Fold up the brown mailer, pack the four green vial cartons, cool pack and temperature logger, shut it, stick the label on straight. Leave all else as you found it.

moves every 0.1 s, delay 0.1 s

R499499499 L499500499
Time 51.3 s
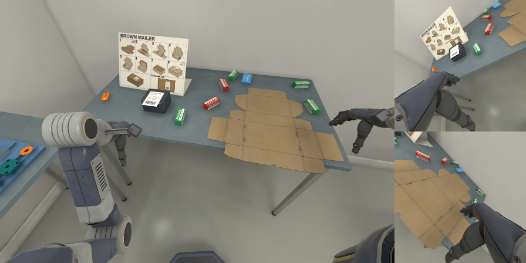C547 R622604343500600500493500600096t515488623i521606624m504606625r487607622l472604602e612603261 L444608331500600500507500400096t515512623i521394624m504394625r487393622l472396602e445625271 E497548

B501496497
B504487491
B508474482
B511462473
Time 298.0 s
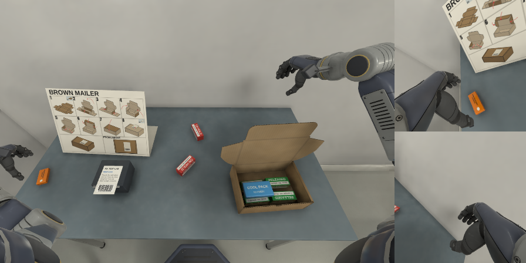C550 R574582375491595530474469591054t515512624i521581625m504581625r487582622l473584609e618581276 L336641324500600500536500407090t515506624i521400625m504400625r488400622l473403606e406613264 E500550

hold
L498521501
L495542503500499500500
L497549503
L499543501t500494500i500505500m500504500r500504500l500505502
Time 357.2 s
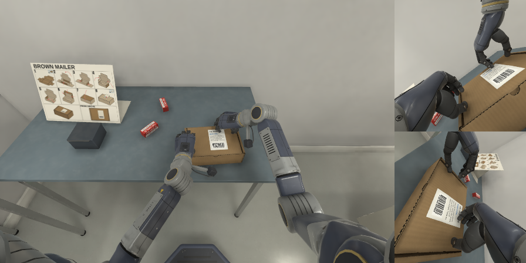C550 R532646375512592537403502526043t515518625i521576625m504575626r488576622l473578609e569619283 L493645356503581559496559419022t515470624i521433625m504433625r487433621l473431610e448632239 E500550

R472503495
R482503481i501504501 Lt500505501
R495504467i501503501
R512504473i501499501 Lt500506501
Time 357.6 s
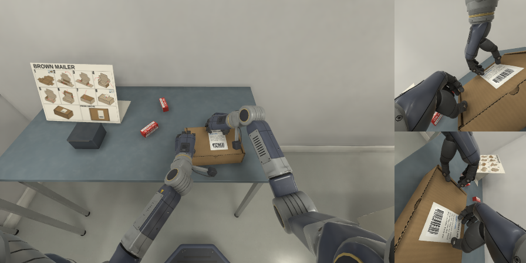C550 R523646371512592537403503526046t515518625i521582626m504575626r488576622l473578609e567621281 L494645355503581559496559419022t515470624i521433625m504433625r487433621l473431610e448632239 E500550

R524503488i501496500 Lt500507502
R530503498i501493500
R531503498i501491500 Lt500508502
R524504484i501490499 Lt500509501
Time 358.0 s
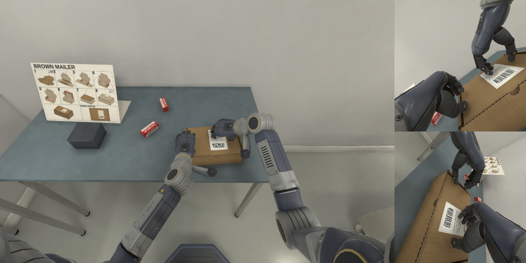C550 R530646365512592538403502526046t515518625i521584626m504575626r488576622l473578609e569624274 L494645356503581559496559420022t515470624i521433625m504433625r487433621l473431610e448632239 E500550

R512504469i501490499
R495504472i501491499 Lt500509501
R480503485 Lt500509502
R471502492 Lt500510502
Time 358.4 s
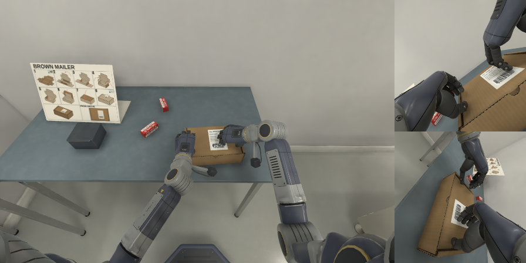C550 R534646356512592538403502526040t515518625i521570625m504575626r488576622l473578609e567628265 L493645356503581559496559419023t515471624i521433625m504433625r487433621l473431610e448632239 E500550

R471500495t500498500i500506501m500502500r500503500l500503500e499499504
R482489497t500489500i500519501m500511500r500511500l500511500 Lt500511502
R497475498t500485500i500527501m500515500r500515500l500512499 L499503499t500515501i500497500m500496500r500496500l500496500
R514473500498504503500i500517500 L496492499t500525500i500488501m500488500r500488500l500488500
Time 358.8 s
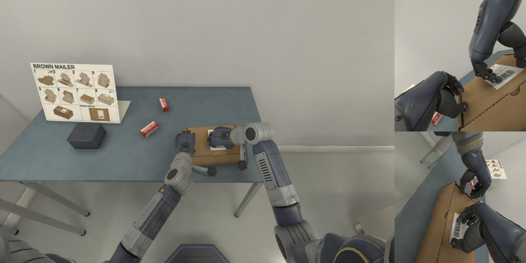C550 R525645354513592537403503526047t515515625i521576625m504579626r488580622l472583610e567627266 L494645356503581559496559420023t515471624i521433625m504433625r487433621l473431610e448632239 E500550

R527479501497508507500i500506500 L492479498t500536498i500480501m500484501r500480500l500480499
R533483500497510509500i500499500 L485475497497502501500t500536495i500481500m500481500r500482500
R533484500497510509500 L479479497494505502500t500509499r500488500
R533485500497510509500 L477483496492507502500t500493501
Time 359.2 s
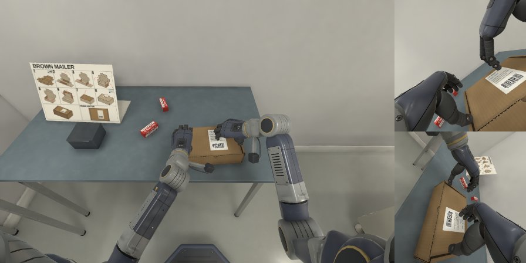C550 R536634354507595532407495537073t515503625i521591625m504591626r488591622l473590608e570626268 L489637355503583556494556417082t516510622i521412626m504414626r487412621l473411609e448632238 E500550

R533485501497510508500 L476483497492508502500t501488502i500498500l500499500
R533485501496510508500 L476483497492508502500t500493501
R533485500496510509500 L477483497492508502500t499497500l500498500
R533484500497511509500 L478483497493508502500l500498499
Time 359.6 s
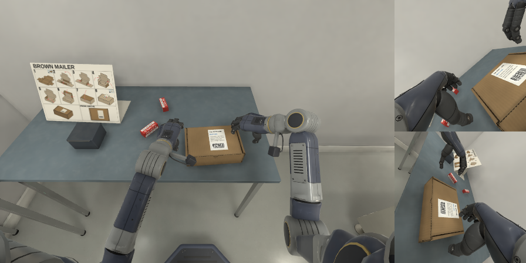C550 R549629355500596527414487549073t515503625i521591625m504591626r488591622l473590608e573625268 L480631353506588546485547413074t516499624i521409625m504410625r487409621l472409609e449632240 E500550

R533484500497510508500 L477483497493508502500
R533485500497510508500 L476484497492508502500
R533485501497510508500 L477484497492508502500
R532485500496510509500 L477484497492507502500
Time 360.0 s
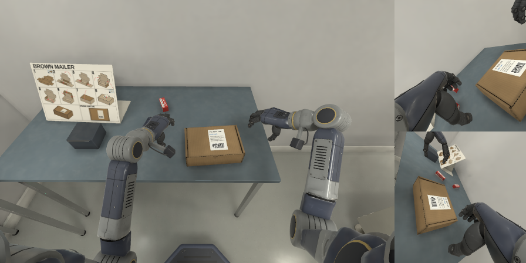C550 R565621356490597522427478564073t515503625i521591625m504591626r488591622l473590608e578622271 L468623352509594533471535411073t515497624i521409625m504410625r487409621l473411609e451631253 E500550

R531486500497510508500 L477485497492507502500
R520490499498507505500 L485490497495505501500
hold
R500499499
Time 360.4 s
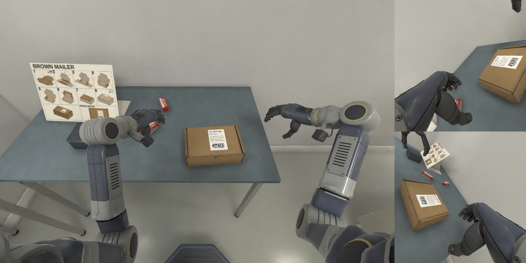C550 R575616356483597520438474574073t515503625i521591625m504591626r488591622l473590608e581620273 L461618350510597524463526411073t515497624i521409625m504410625r487409621l473411609e449629261 E500550

hold
hold
hold
hold
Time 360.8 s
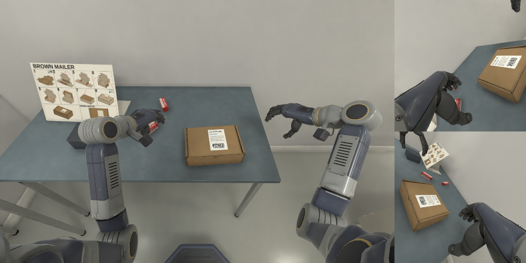C550 R575617356483597520437474574073t515503625i521591625m504591626r488591622l473590608e581620273 L461618350510597524463526411073t515497624i521409625m504410625r487409621l473411609e449629261 E500550

R499500499
hold
hold
R499499499
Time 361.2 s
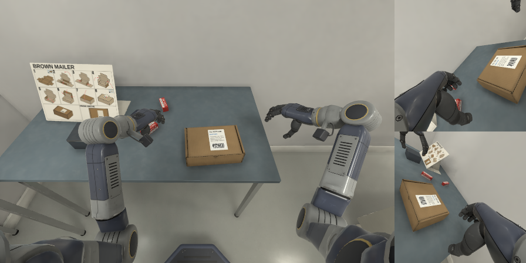C550 R575617356483597520437474574073t515503625i521591625m504591626r488591622l473590608e581621273 L461618350510597524463526411073t515497624i521409625m504410625r487409621l473411609e449629261 E500550

hold
hold
hold
hold
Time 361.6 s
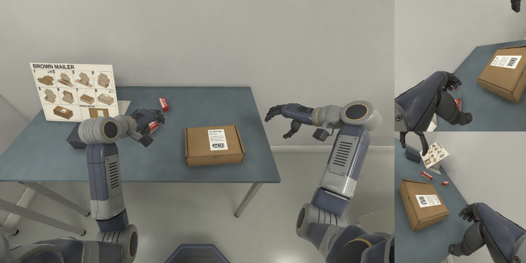C550 R575617356483597520437474574073t515503625i521591625m504591626r488591622l473590608e581621273 L461618350510597524463526411073t515497624i521409625m504410625r487409621l473411609e449629261 E500550

done
